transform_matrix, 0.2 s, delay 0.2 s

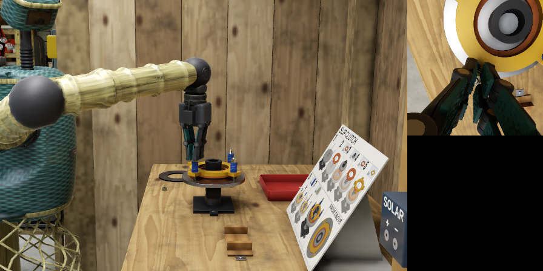R 661 -237 177, 0 0 -100, 95 -32 0, 8. Base. Camera 881 -1688 512, -13 97 -19, 99 14 1
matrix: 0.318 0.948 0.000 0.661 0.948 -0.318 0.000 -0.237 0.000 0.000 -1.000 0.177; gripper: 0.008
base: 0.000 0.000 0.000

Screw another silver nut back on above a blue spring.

matrix: 0.919 0.394 0.001 0.661 0.394 -0.919 -0.002 -0.237 0.000 0.003 -1.000 0.176; gripper: 0.000
